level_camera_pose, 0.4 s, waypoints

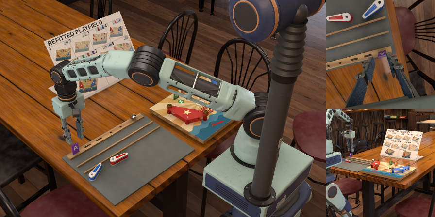R -326 1053 1197, 0 100 1, -72 1 -69, 36. Base. Camera 1154, 0 61 79, 100 0 0
R418763549500600501428501431036 B500500500

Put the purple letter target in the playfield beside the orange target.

R418773548500600501428500431036
